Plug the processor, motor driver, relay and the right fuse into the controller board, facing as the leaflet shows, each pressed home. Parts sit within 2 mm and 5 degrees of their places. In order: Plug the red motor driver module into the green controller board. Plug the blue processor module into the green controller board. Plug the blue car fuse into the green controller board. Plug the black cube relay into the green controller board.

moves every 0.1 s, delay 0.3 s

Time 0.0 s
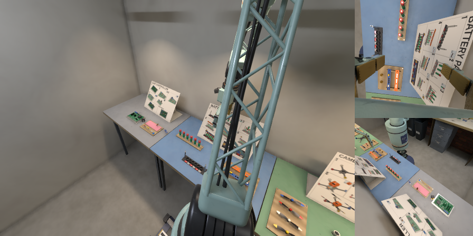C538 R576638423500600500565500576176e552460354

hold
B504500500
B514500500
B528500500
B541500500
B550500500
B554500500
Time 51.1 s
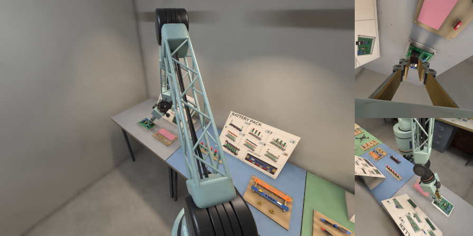C538 R444682481450577540447509415026e496508406

R500507500500503503500
R500505500500501501500
hold
hold
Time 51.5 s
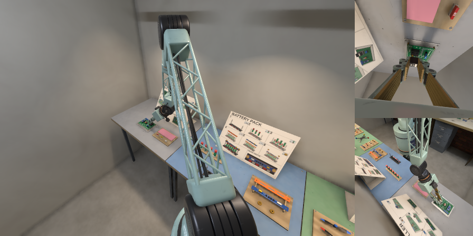C538 R444685482446571546435500424026e497512409

hold
R500501500
R500502500
R500503500
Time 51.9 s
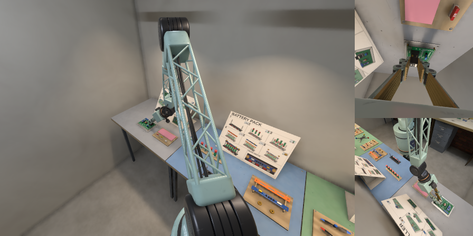C538 R444685482446571546435500424026e497513409

R499503500
R499504500
R500505500499500499500
R500506501
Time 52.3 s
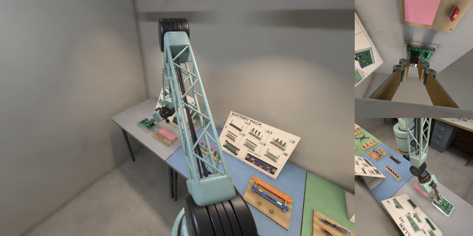C538 R444687482446571546435500424026e496514410

R500508501
R499510501
R499513501499500499500
R499513501
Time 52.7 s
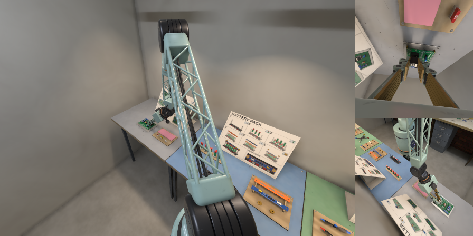C538 R444688482446571545435499424026e496515411

R499511501499500498500
hold
R499509501
R499504501499500499500
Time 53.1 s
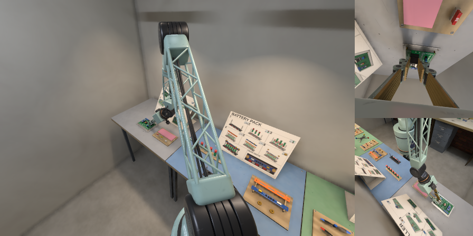C538 R444689482446571546435500424026e496516412

R500499500500500500500
R500498500
hold
hold
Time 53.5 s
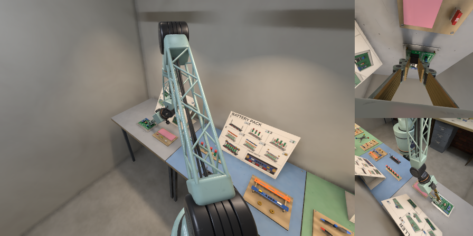C538 R444689482446571546435500424026e496516411

R500500500
hold
hold
hold
R500500500500500500510
R500500500500500500508
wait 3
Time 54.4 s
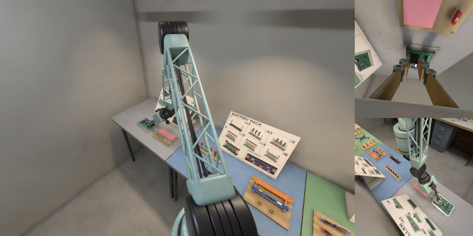C538 R444689482446571546435500424026e496516411

hold
R501497499
R503489498498500501500
R503481497495499502500
R502476497492498502500
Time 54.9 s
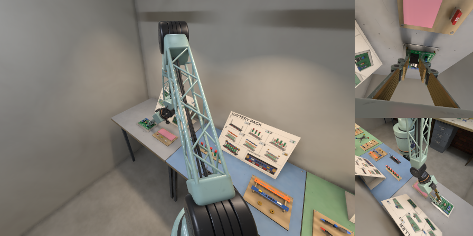C538 R444689482446571546435500424034e496516411

R500474498490498500540
R500473498490498498540
R500472499492498496540
R500473497493498494540
